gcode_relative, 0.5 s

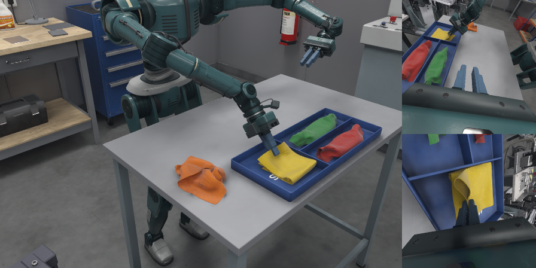R 624 -58 40, 63 2 -77, 78 -1 63, 3. L 471 313 208, 2 -87 -50, -100 -1 -2, 15. Base. Camera 1197 -885 665, -65 58 -49, 68 74 -2

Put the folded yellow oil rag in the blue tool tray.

T1 G91 G1 X-3.7 Y-0.6 Z-4.3 A0.0 B0.0 C0.0 S0.1
